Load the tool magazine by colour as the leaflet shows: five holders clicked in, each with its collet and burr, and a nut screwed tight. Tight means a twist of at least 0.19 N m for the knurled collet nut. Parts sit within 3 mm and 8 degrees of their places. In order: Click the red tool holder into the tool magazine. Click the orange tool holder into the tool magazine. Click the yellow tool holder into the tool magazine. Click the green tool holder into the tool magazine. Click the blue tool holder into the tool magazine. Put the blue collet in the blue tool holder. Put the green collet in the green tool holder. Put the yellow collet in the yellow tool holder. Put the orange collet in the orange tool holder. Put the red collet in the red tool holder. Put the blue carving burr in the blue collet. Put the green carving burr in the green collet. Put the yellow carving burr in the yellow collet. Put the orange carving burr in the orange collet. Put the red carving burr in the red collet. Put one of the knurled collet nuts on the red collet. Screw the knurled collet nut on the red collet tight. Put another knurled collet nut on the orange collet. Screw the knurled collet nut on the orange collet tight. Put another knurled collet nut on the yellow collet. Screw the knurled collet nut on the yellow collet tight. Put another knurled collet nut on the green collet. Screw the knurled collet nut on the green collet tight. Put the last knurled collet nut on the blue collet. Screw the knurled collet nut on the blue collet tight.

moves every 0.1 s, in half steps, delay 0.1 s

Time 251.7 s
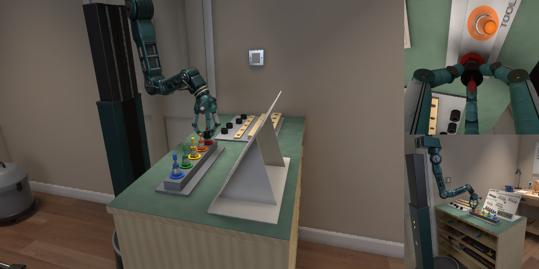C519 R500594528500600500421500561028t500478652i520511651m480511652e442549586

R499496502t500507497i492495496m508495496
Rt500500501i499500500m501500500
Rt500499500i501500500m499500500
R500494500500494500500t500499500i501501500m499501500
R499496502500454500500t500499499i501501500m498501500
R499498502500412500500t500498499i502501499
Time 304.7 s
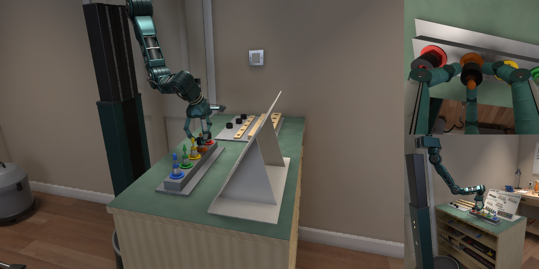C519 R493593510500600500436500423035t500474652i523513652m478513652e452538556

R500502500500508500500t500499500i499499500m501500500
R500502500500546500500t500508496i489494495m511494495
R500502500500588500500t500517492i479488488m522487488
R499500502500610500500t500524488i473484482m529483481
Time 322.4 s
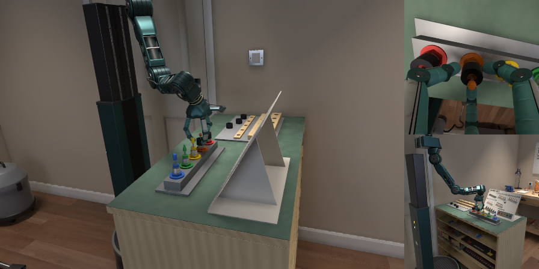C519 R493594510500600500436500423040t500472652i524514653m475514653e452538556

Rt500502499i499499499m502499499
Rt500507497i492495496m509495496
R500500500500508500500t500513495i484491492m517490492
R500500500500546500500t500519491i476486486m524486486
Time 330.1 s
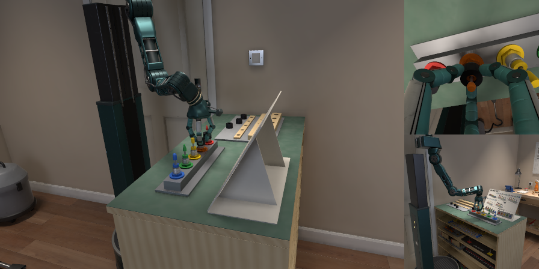C519 R493594510499600500406499466028t500478652i519511651m480511651e448542563

R499500502498614499500t500519490i478487486m524486485
R499500502500614500500m524486486
R499498502497608501500t500519491i478487487m523486486
R502498501497568501500
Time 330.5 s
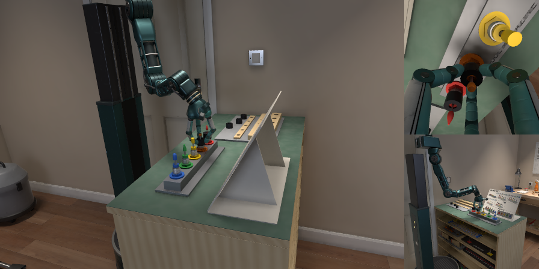C519 R493594510500600501412499547028t500478652i519511651m481511651e445547575

R502498501498526499500t500520490i477487486m524485485
hold
hold
hold
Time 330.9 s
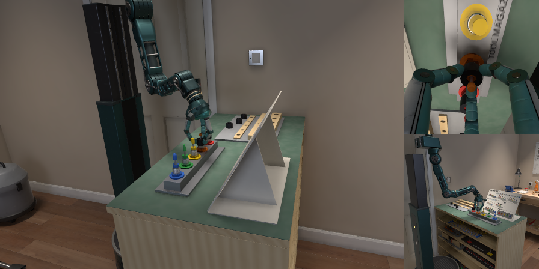C519 R493594510501600500430500572027t500478652i519511651m480511651e445547577

hold
Rt500510496i488493494m513492494
Rt500501500i499500500m501500500
R501496503t500499500i501500500m499500500
R499496502499492502500t500499500i501500500m499501500
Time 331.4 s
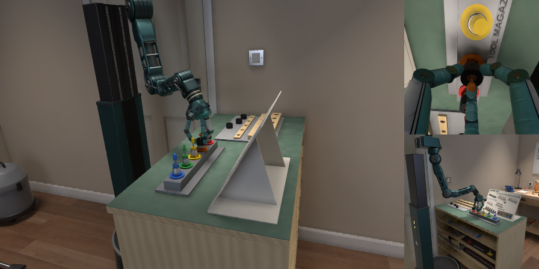C519 R493594510500600500430500571030t500477652i520512652m479512652e445547577

R499498502501454503500t500498499i501500499m499501499
R500500500502412501500t500498499i501501499m498501499
R500500500501390498500t500498499i502501499m498501500
R498500499501386498500
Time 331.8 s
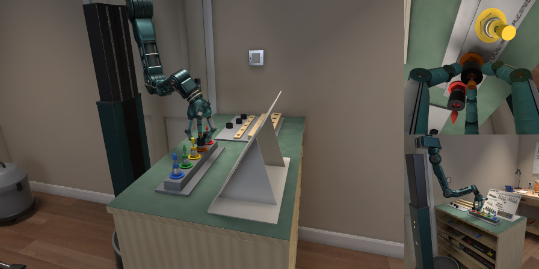C519 R493594511499600500407499536035t500474652i523513651m478513651e445547575

R499500497500386500500
R501500498500386500500t500499501i501500501m499501501
R501500498500386500500t500499501i501501501
R500500500502392501500t500498500m498501500
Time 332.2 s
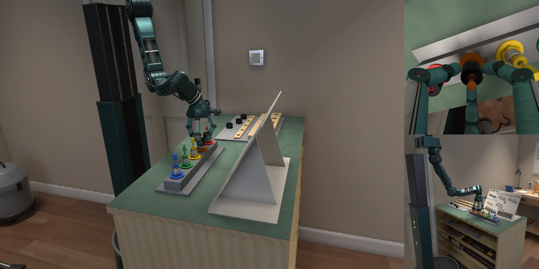C519 R493594511500600499411499455038t500472652i524514651m476514652e448543564

R500498500502432501500t500499500i501501501
R500498500503474499500m499501500
hold
R500500500
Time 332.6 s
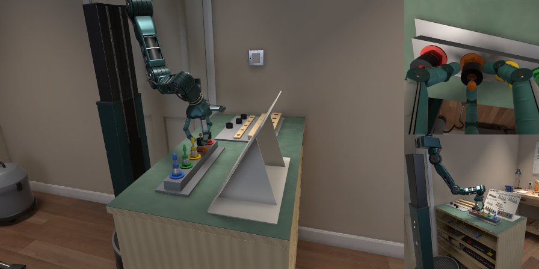C519 R493594510500600500437500423041t500471652i525514652m475514652e452538556

Rt500502500i498499500m502499500
R500502500t500507500i496497500m507496500
Rt500509500m505497500
R500502500t500504500i496497500m504498500
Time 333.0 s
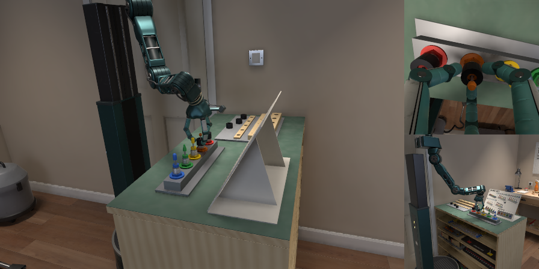C519 R493594511500600500436500423034t500476652i523513653m478512652e452538556

Rt500499500i495497500m499500500
R500502500t500510496i487493494m513492494
R500502500499508502500t500520490i476486485m525485485
R500502500499546502500t500521490i476486485m526485485
R500502500500588500500m524486485
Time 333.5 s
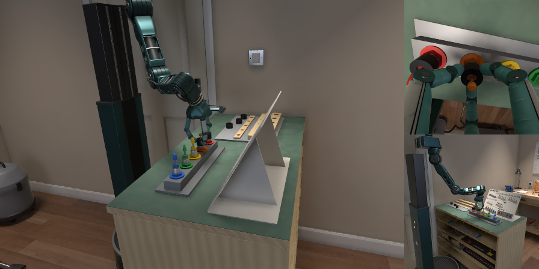C519 R493594510500600500435500424028t500478652i520511652m480511652e452538556

R500500500498610499500t500521490i475486485m526485484
R499500502498616499500t500523488i472484482m529483481
R499500502498616499500t500526486i469482479m532481478
R499500502500614500500t500527485i468481477m533481477
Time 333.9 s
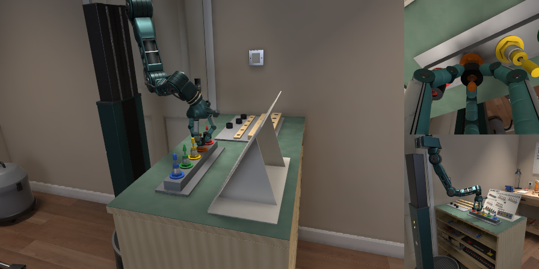C519 R493594510499600500401499486028t500478652i519511652m481511652e447544567

R499500502500614500500
R499500502498608499500m532481477
R500500500498570499500
hold
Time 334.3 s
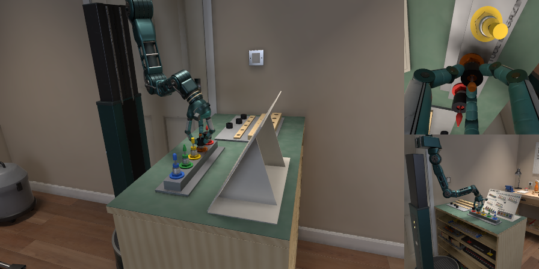C519 R493594510500600501422500563027t500479651i519511652m481511652e445547576

R500500500499506502500
hold
hold
R499498502t500521490i475485484m525485484
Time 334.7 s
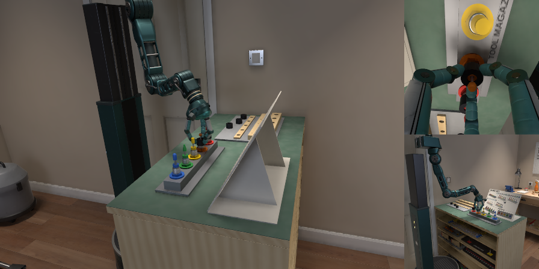C519 R493594510500600500429500570027t500479651i519511652m481511651e445547577

R499496502t500507497i491495496m509494496
R499494502t500499500i501500500m499500500
R500488500t500499500
R500470500t500499500i501500500m499501500
R500452500t500499500i501501500m498501500
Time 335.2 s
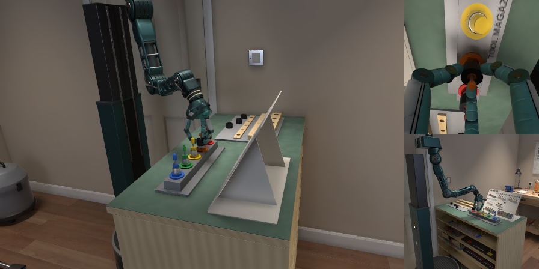C519 R493594510500600500429500571032t500476652i521512652m480512652e445547577

R500442504500500500500t500495500i504503500m495503500
R503440512500496500500t500489500i509505500m491505500
R512448535500484500500m492505500
R521460559502474501500t500494500
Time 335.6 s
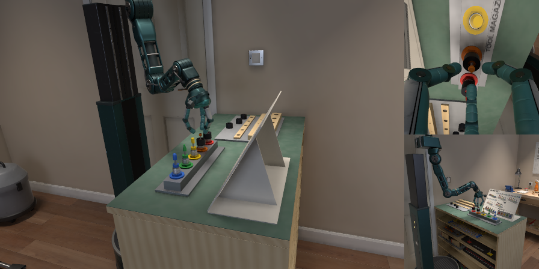C519 R493582512500600500429500570042t500471652i525515652m475514652e446547576

R526478576502468501500
R529492584500464500500
R532504588500464500500t500499500
R535514590502464501500
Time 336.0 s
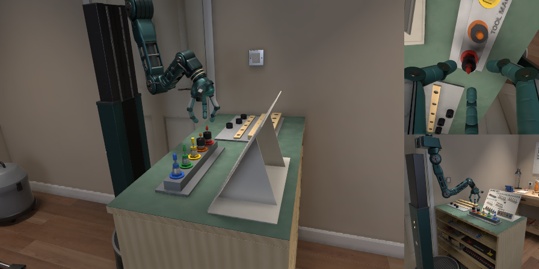C519 R498576526500600499415500553054t500465652i530518652m470517652e445548581

R538522589502464501500
R538524589503464499500
R537526590501464498500
R537526590500464500500
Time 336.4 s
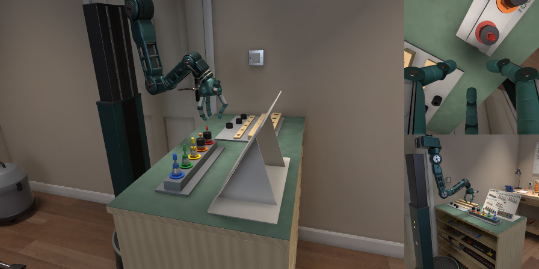C519 R506580545500600500404500529054t500464652i530518652m470518652e443550588

R537526590502464501500
R537524590503464499500
R538524589501462498500
R538524589501462498500
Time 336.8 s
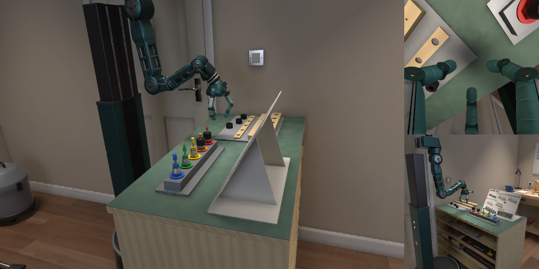C519 R514586564499600499400499502054t500464652i530518652m470518652e441550592

R538524589503464499500
R536524588503464499500
R537522586501464498500
R535522585501466498500
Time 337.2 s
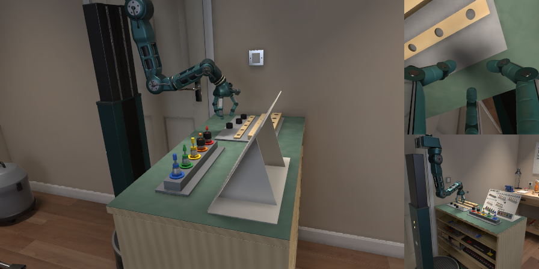C519 R522591583500600499403499475054t500464652i530518652m470518652e443550594

R530520572503472499500
R522514552502478501500
R511508527
R504502511501496498500
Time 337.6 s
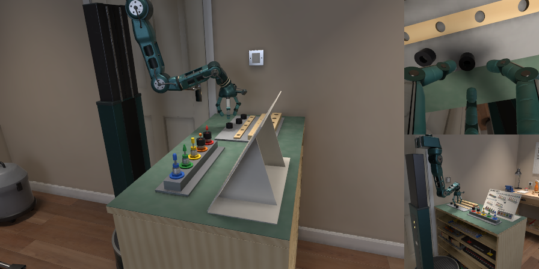C519 R528595598499600499411499455054t500464652i530518652m470518652e448549595

hold
hold
R499522497t500502500i498499500m502499500
R499544497t500504500i496498500m504498500
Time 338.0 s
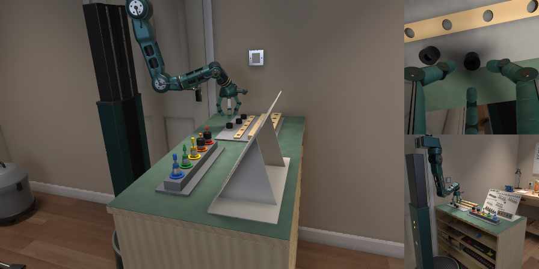C519 R529595600500600500412500453054t500464652i530518652m470518652e448549596

R499554497t500504500i496498500
R501548498t500504500i496498500m504498500
R500536500t500504500i496498500m504498500
R500522500t500504500i496498500
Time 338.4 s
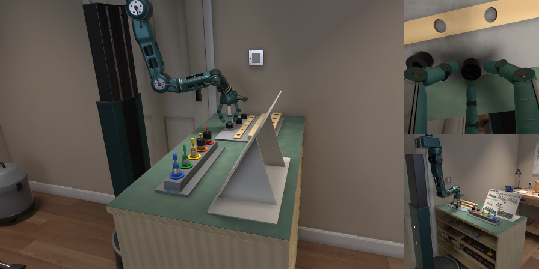C519 R529605599500600500411500454045t500468652i527515652m473515652e447549596

R500510500t500504500i496498500m504498500
Rt500504500i496498500m504498500
Rt500504500i496498500
Rt500504500i496498500m504498500
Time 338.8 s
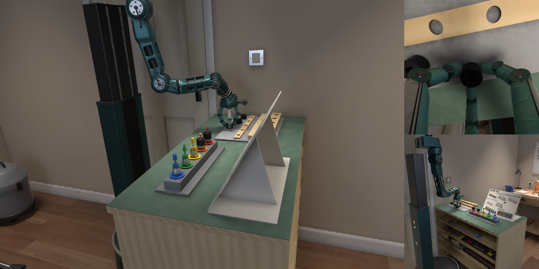C519 R529608599500600500411500454035t500474652i522513652m478513652e447549596

R500500500502500501500t500504500i496497500m501499500
Rt500504498i493496497m506496497
R500500500t500515493i480488488m519489489
Rt500524487i470483479m530483480
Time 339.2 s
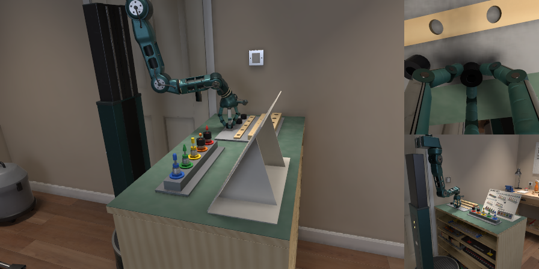C519 R529608599500600500411500454031t500476652i520511653m479512652e448549596

R500496500m529483481
R496474494
R493452481t500523488i471483480m529483481
R485442457500502500500i470483479
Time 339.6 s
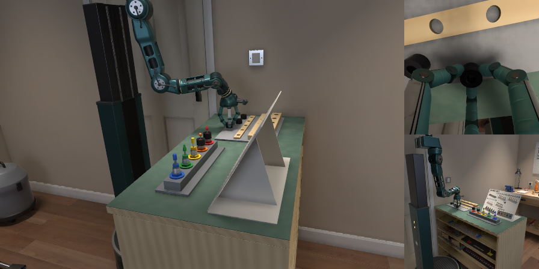C519 R529606599500600501411500454027t500478651i518511652m481511651e447549596

R475440435t500525486i468482477m531482478
R468444418t500526486m532482478
R465452410
R464458408499502502500
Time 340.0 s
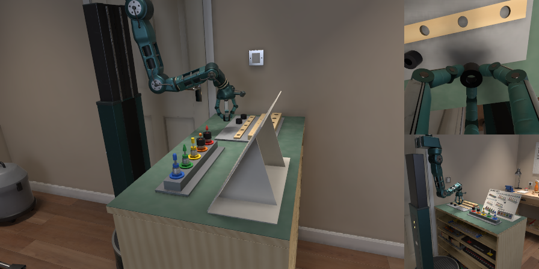C519 R524594587500600501411501454027t500478651i518511652m481511651e445550593

R465460406
R465462406
R464464403
R465464402
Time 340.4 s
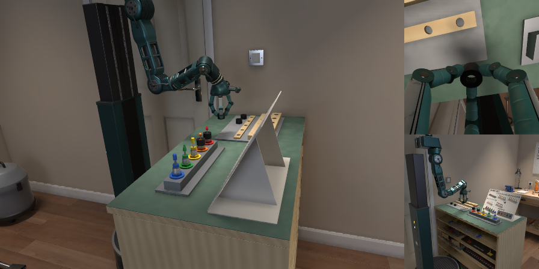C519 R516586567500600501411500455027t500478651i518511652m481511651e446549589

R466466402
R469470401
R470474400
R468476399
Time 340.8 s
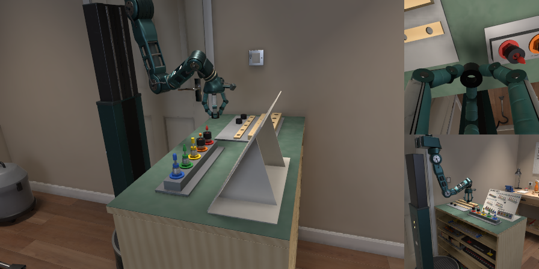C519 R509578546500600501411500455027t500478651i518511652m481511651e449547580

R467478401
R465484400
R461488400500498500500
R457494403
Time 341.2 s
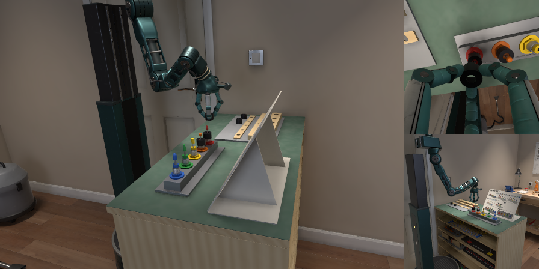C519 R502574525500600501411500455027t500478651i518511652m481511651e452543567

R455498404498498499500
R453506407497498501500
R455512412
R463514429499498502500
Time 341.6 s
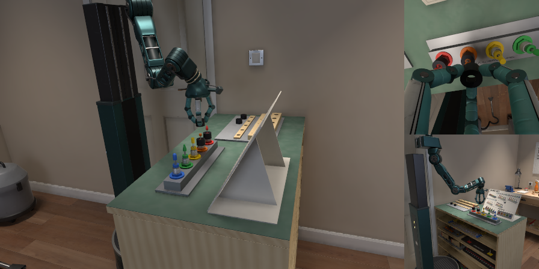C519 R492574505500600501411501454027t500478651i518511652m481511651e451537554

R472514447
R485508471
hold
R500498500498500499500
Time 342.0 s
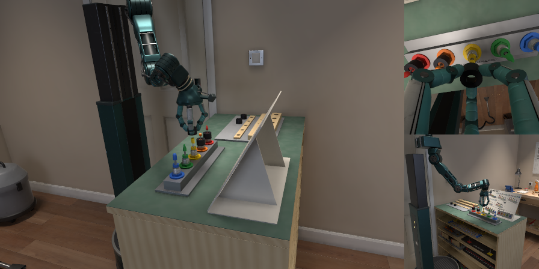C519 R486577493500600501412500453027t500478651i518511652m481511651e450531545

hold
R500502500
R502510501
R502520501
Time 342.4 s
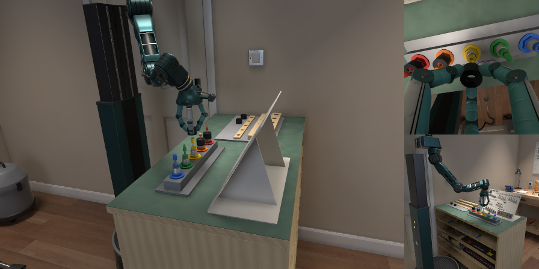C519 R486577493500600500412500453027t500478651i518511652m481511651e449531546

R502530501
R500536500
R499536502
R499534502
